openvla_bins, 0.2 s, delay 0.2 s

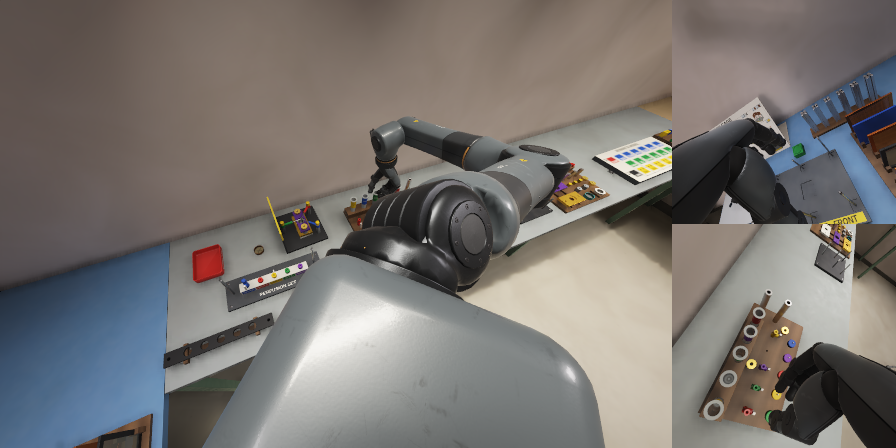R 144 -117 819, -45 58 68, 89 21 41, 21, tips 17 28 123, 25 66 124, 6 65 124, -13 40 66. L -421 527 173, -1 60 80, 82 -45 34, 96, tips 17 13 122, 29 -106 123, 6 -107 125, -18 -107 121. Base. Head -65 54. Camera 798, 0 -59 -81

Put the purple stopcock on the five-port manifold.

141 124 131 132 134 103 57 128 128 128 128 128 128 128 128 128 128 128 128 128 128 128 128 128 128 255 128 128 128 128 128 128 128 128 128 128 128 128 128 128 128 128 128
